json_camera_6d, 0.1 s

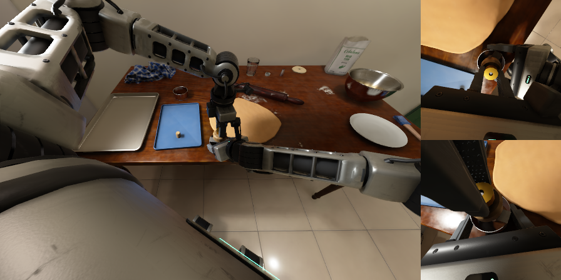R 36 13 547, -32 -13 94, 90 -33 27, 77. L 35 -36 492, 0 62 78, 22 76 -61, 28. Head 30 52. Camera 1224, 0 -62 -78
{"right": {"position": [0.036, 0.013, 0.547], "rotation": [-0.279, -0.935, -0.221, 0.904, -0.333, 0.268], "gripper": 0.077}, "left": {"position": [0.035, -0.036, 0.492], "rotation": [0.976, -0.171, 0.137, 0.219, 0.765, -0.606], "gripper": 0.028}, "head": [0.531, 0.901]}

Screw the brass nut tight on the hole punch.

{"right": {"position": [0.035, 0.013, 0.547], "rotation": [-0.282, -0.933, -0.224, 0.902, -0.337, 0.270], "gripper": 0.067}, "left": {"position": [0.034, -0.028, 0.502], "rotation": [0.979, -0.159, 0.128, 0.204, 0.767, -0.608], "gripper": 0.000}, "head": [0.528, 0.902]}
